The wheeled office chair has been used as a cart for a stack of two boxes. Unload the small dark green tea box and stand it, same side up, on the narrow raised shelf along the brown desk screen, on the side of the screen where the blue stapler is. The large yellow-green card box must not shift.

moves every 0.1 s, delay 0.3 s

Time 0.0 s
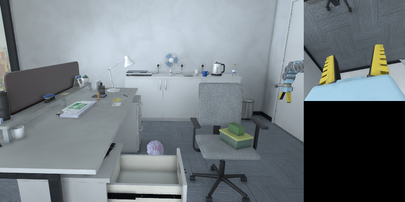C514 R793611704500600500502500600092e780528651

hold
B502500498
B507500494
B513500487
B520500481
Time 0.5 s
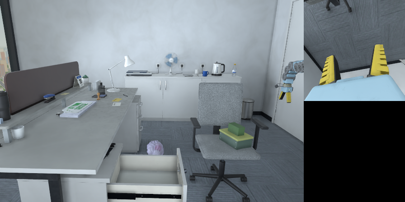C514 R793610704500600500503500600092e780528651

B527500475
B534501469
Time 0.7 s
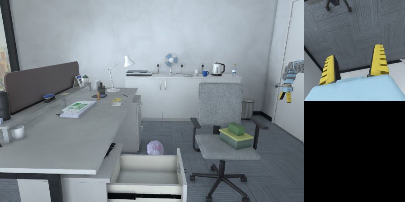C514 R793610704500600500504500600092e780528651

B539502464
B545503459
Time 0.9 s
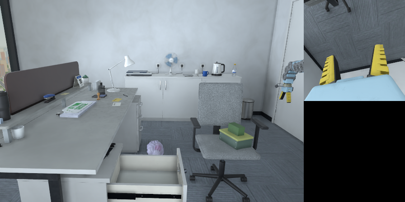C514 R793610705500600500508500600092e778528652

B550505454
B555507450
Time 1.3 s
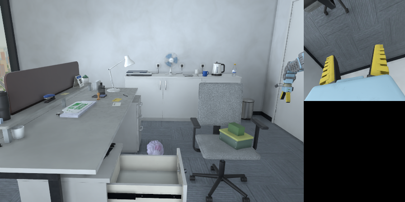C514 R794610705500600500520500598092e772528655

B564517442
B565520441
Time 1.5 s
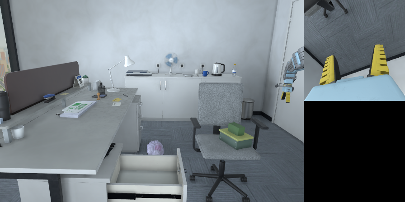C514 R794610703500600500531500595092e768528656

B566523439
B565526438
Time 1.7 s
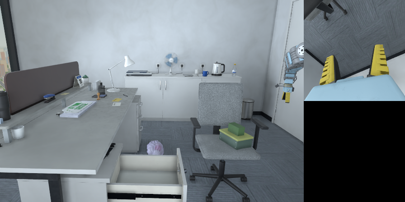C514 R793610701500600500537500593092e763528655

B563530439
B560532440
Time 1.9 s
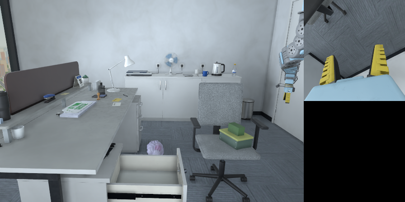C514 R792610697500600500546500589092e758528655

B557533442
B552534445
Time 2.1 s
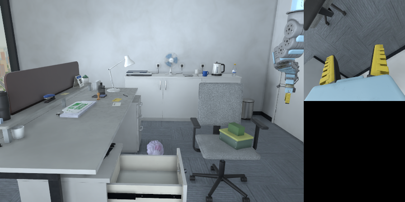C514 R791610691500600500554500584092e753528652

B547535448
B543534451
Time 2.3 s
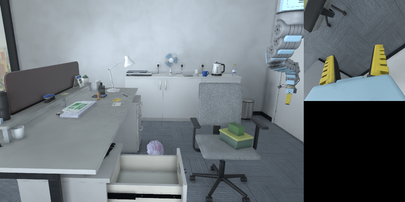C514 R789610685500600500561500579092e747528650

B538531454
B532529459
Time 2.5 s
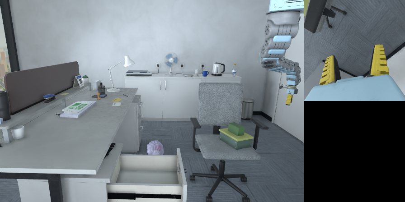C514 R787610678500600500568500574092e742528646

B526527465
B522523470
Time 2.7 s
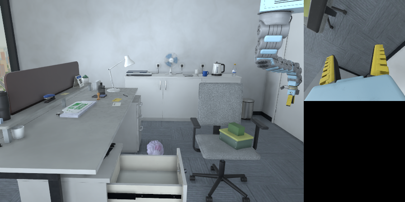C514 R784610671500600500573500569092e738528643

B517518476
B512514482
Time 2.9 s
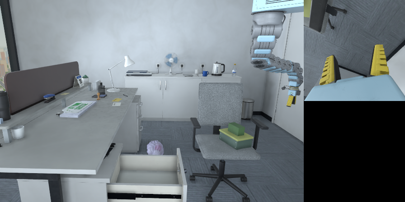C514 R783610665500600500577500564092e735528639

B508509488
B504505494
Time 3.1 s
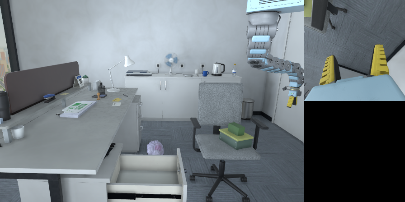C514 R781610662500600500579500561092e732528637

hold
hold
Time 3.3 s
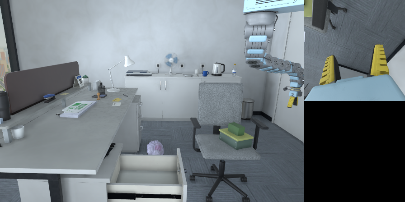C514 R781610659500600500580500559092e731528636

hold
hold
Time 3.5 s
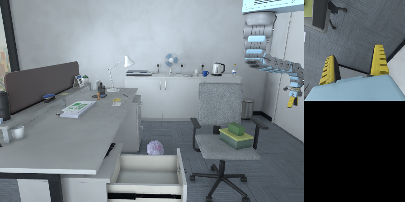C514 R781610658500600500580500559092e731528636

hold
hold
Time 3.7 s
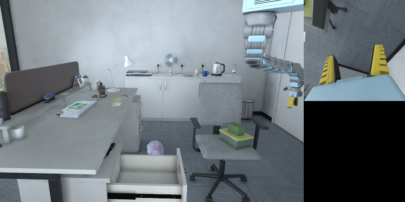C514 R781610659500600500580500559092e731528636

R488502503500501500500
R476505506500502500500
R468507508500502500500
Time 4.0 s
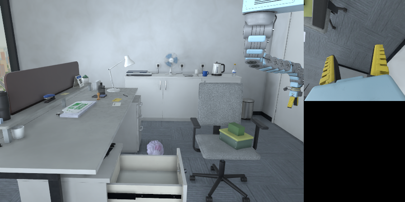C514 R781610659500600500580500559092e731528636

R468506508500503500500
R470505508
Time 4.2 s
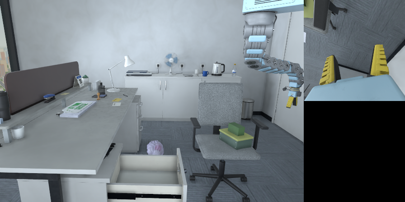C514 R775611660500600500581500558092e726530636

R479504506
R488503502499501500500e490502503
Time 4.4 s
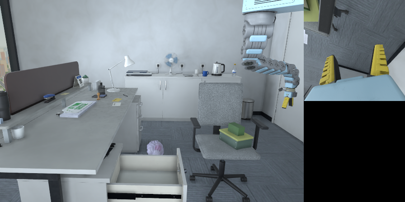C514 R768613662500600500583500556092e720530637

R491502502e492505498
R491502502500501500500e493505497
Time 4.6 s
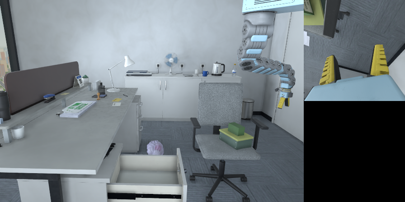C514 R763614664500600501583500556092e715530639

R490502502e493503498
R490501504500501500500e493503499
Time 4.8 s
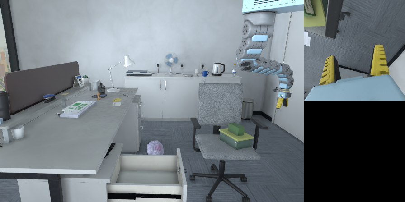C514 R761614664500600500583500555092e713531639

R491501503e494504498
R495501502500501500500e499508491
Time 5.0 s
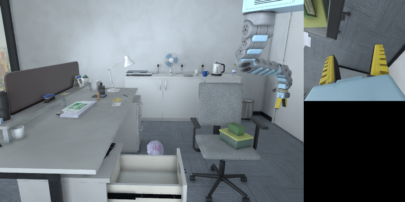C514 R759615665500600500584500555092e711531638

R495501503501502500500e503513482
R488503503500501500500e504517476
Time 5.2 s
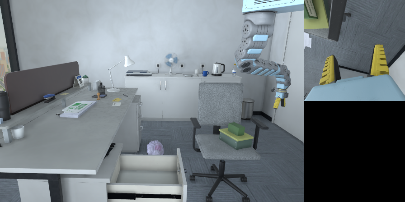C514 R757615666501600500584500554092e710532638

R477505504500501501500e501515475
R471506506e499512477
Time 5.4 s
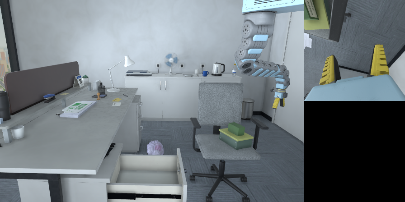C514 R756615666501600500585499553092e710535634

R470506507500502501500e499511481
R465507509500503500500e497510486
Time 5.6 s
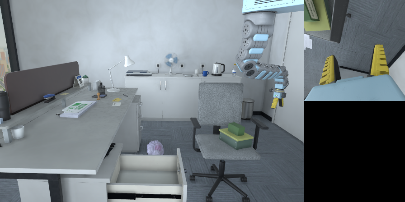C514 R751616667501600500585499552092e711538629

R457508512501504501500e492508489
R452509512501504501500
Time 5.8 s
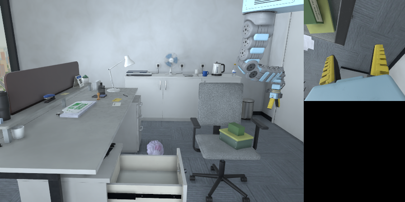C514 R745617669501600499586500551092e710541625

R454509512500504501500
R455511512500504501500
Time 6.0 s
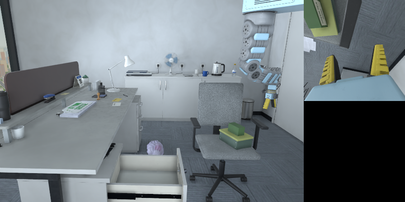C514 R735619671501600500587500549092e708543622

R454511515501504501500
R454514514501504501500
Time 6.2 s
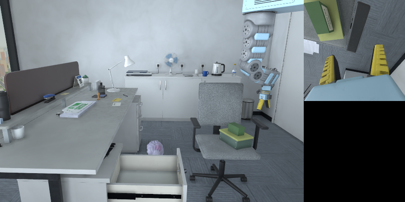C514 R722622675500600499589500545092e706544622

R454517512500504500500
R455521511500504500500e474537506
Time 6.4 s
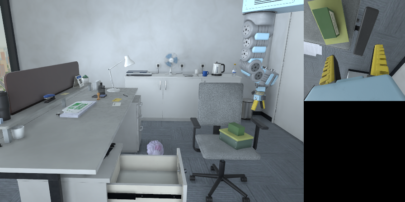C514 R712624678500600500590500543092e702547623

R456524512501503501500e472538507
R458527516502504501500
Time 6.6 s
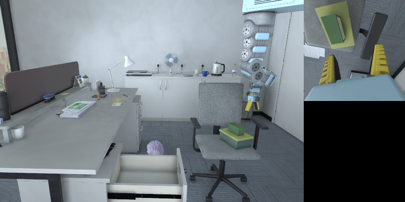C514 R704627680501600499591500541092e698550625

R462532512500504500500
R475535505500504499500
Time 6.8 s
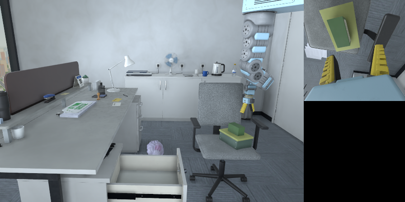C514 R692634684500600500593500538092e692558626

R484531504501502500500
R494522501
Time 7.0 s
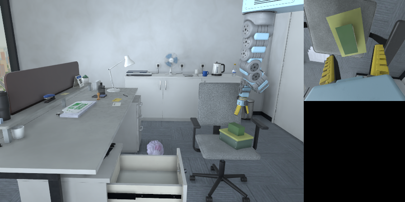C514 R687640685500600499593500535092e685563630

R500510500
hold
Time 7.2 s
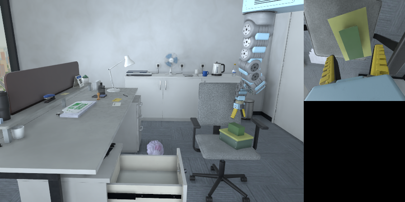C514 R682647686500600499594500534092e680566632

hold
hold
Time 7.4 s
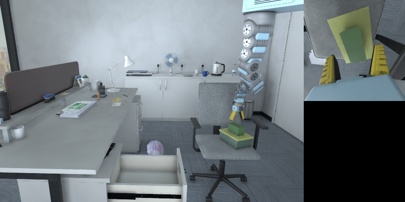C514 R682650687500600500594500534092e679568632

R500500499
R500501499
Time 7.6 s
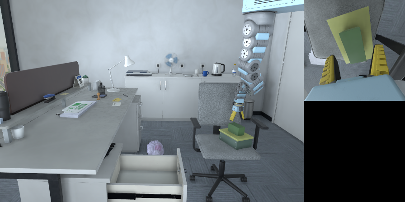C514 R682650687500600500594500534092e679568632

R501509498
R501517497
R501523496
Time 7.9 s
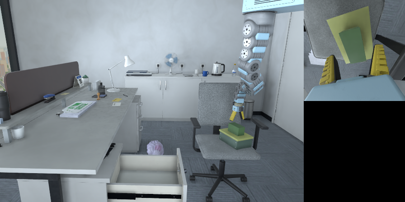C514 R682650686500600500594500534092e679568632

R501526498
R501524499
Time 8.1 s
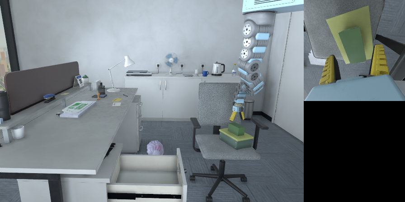C514 R682653686500600500594500534092e678569632

R499520501
R500514501
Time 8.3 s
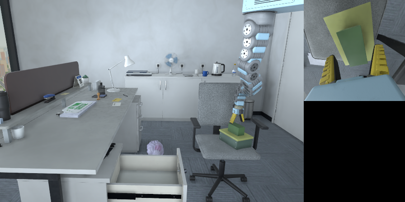C514 R683660685500600499594500534092e676571633

R500510500
hold
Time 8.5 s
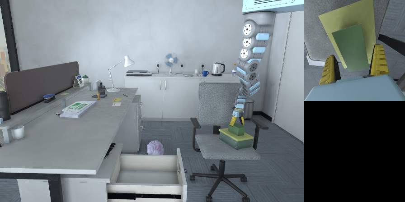C514 R683664685499600500594501534092e673573636

R499501501
R500500500500500500473
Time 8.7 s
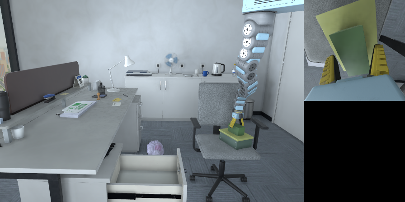C514 R683666685500600500594501534092e672573637

hold
hold
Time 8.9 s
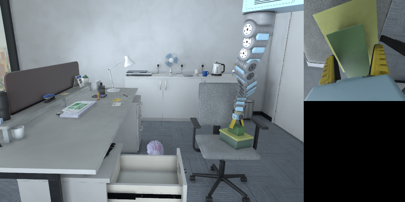C514 R683667685500600500594500534092e672573637

hold
hold
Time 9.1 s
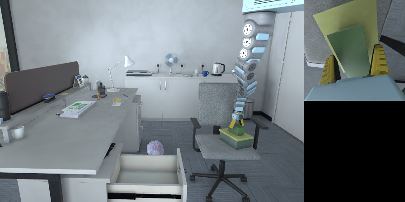C514 R683667685500600500594500534085e672573637

hold
R500500500500500500495
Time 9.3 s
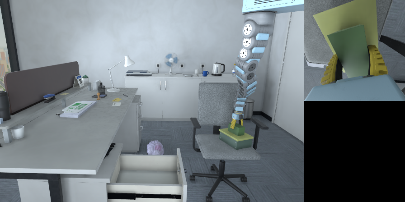C514 R683667685500600500594500534066e672573637

hold
hold
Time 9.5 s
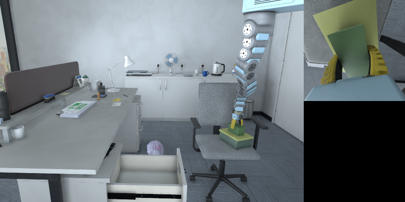C514 R683667685500600500594500534066e672573637

hold
hold
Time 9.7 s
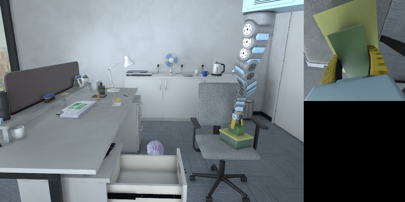C514 R683667685500600500594500534065e672573637

R498487501
R494474502
R487467502500502500500
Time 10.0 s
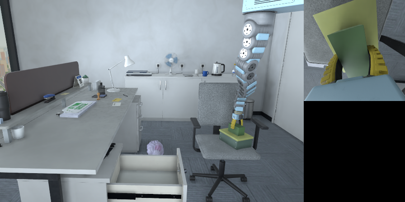C514 R683667685500600500594500534065e672573637

R478461505500504500500
R471460507499506501500
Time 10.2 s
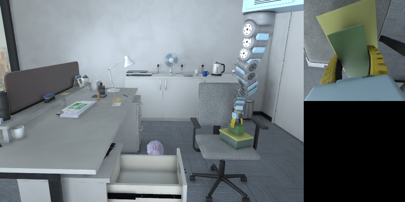C514 R682662685500600500594500534065e674572634

R466463509499508501500
R461465512499509501500
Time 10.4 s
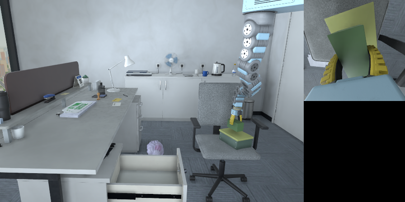C514 R677653686501600501595499531065e676570631

R458467511499509501500
R457469511499509501500
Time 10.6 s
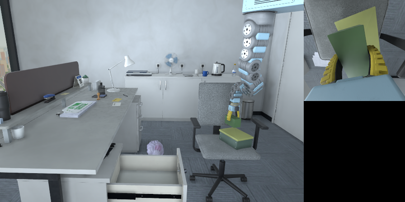C514 R670645688501600501597499525065e675567632

R456471511499509500500
R456472512499509500500
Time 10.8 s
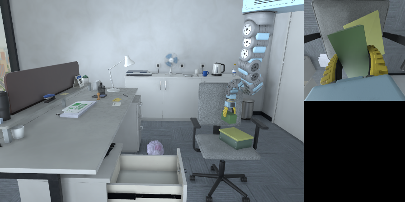C514 R661638691500600500598500519065e671565635

R455473512500509500500e474486520
R454473512500509500500e476479521
